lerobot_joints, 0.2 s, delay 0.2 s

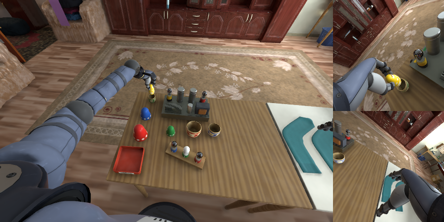R joints -9 132 -17 121 80 -17 52, 463 -405 294, 0 0 -100, 100 0 0, 96, tips 15 -12 123, 21 106 124, 4 106 125, -13 107 122, -28 104 102. L joints 55 32 -45 57 51 -52 3, 728 308 129, 5 -1 -100, -99 16 -5, 20, tips 15 -29 124, 24 -63 125, 6 -65 125, -10 -43 56, -22 -41 51. Torso joints 736. Base. Head 17 50. Camera 124 22 683, 61 19 -77, 29 -96 0
{"right_j1.pos": -9.4, "right_j2.pos": 131.9, "right_j3.pos": -16.9, "right_j4.pos": 121.5, "right_j5.pos": 80.5, "right_j6.pos": -16.5, "right_j7.pos": 51.7, "right_grip.pos": 100, "right_thumb_x.pos": 14.9, "right_thumb_y.pos": -12.0, "right_thumb_z.pos": 123.1, "right_index_x.pos": 21.1, "right_index_y.pos": 105.6, "right_index_z.pos": 124.2, "right_middle_x.pos": 3.9, "right_middle_y.pos": 106.3, "right_middle_z.pos": 125.3, "right_ring_x.pos": -12.5, "right_ring_y.pos": 106.7, "right_ring_z.pos": 121.6, "right_little_x.pos": -28.2, "right_little_y.pos": 104.4, "right_little_z.pos": 102.2, "left_j1.pos": 54.6, "left_j2.pos": 32.4, "left_j3.pos": -45.0, "left_j4.pos": 56.8, "left_j5.pos": 50.5, "left_j6.pos": -52.1, "left_j7.pos": 3.3, "left_grip.pos": 21, "left_thumb_x.pos": 15.5, "left_thumb_y.pos": -29.0, "left_thumb_z.pos": 124.5, "left_index_x.pos": 23.7, "left_index_y.pos": -63.4, "left_index_z.pos": 125.2, "left_middle_x.pos": 6.4, "left_middle_y.pos": -64.6, "left_middle_z.pos": 125.0, "left_ring_x.pos": -10.3, "left_ring_y.pos": -42.7, "left_ring_z.pos": 55.6, "left_little_x.pos": -21.9, "left_little_y.pos": -41.4, "left_little_z.pos": 50.9, "t1.pos": 735.7, "forward.pos": 0.0, "left.pos": 0.0, "turn_left.pos": 0.0, "pan.pos": 17.0, "tilt.pos": 50.0}

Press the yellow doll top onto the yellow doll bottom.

{"right_j1.pos": -9.4, "right_j2.pos": 131.9, "right_j3.pos": -16.9, "right_j4.pos": 121.5, "right_j5.pos": 80.5, "right_j6.pos": -16.5, "right_j7.pos": 51.6, "right_grip.pos": 100, "right_thumb_x.pos": 14.9, "right_thumb_y.pos": -12.0, "right_thumb_z.pos": 123.1, "right_index_x.pos": 21.1, "right_index_y.pos": 105.6, "right_index_z.pos": 124.3, "right_middle_x.pos": 3.9, "right_middle_y.pos": 106.3, "right_middle_z.pos": 125.3, "right_ring_x.pos": -12.6, "right_ring_y.pos": 106.7, "right_ring_z.pos": 121.6, "right_little_x.pos": -28.2, "right_little_y.pos": 104.3, "right_little_z.pos": 102.2, "left_j1.pos": 52.4, "left_j2.pos": 30.2, "left_j3.pos": -44.9, "left_j4.pos": 51.6, "left_j5.pos": 50.7, "left_j6.pos": -47.0, "left_j7.pos": 0.4, "left_grip.pos": 5, "left_thumb_x.pos": 16.5, "left_thumb_y.pos": -38.2, "left_thumb_z.pos": 122.6, "left_index_x.pos": 22.7, "left_index_y.pos": -58.2, "left_index_z.pos": 123.3, "left_middle_x.pos": 6.5, "left_middle_y.pos": -61.3, "left_middle_z.pos": 123.8, "left_ring_x.pos": -10.6, "left_ring_y.pos": -42.2, "left_ring_z.pos": 56.0, "left_little_x.pos": -21.1, "left_little_y.pos": -40.6, "left_little_z.pos": 51.7, "t1.pos": 735.7, "forward.pos": 0.2, "left.pos": 0.0, "turn_left.pos": 0.0, "pan.pos": 16.9, "tilt.pos": 50.0}
